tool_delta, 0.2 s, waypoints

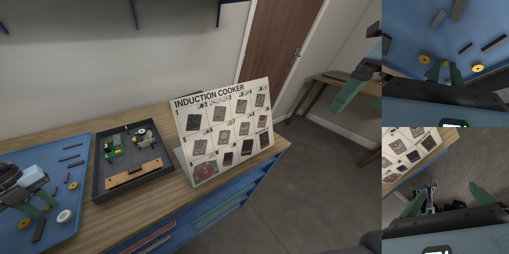R 380 149 249, 0 100 0, 99 0 13, 110. L -428 424 129, 20 97 -14, 56 0 83, 24. Base. Camera 1304, 0 65 76, 100 0 0

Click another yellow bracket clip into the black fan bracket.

R500500500 L500500500500500500476 B500500500
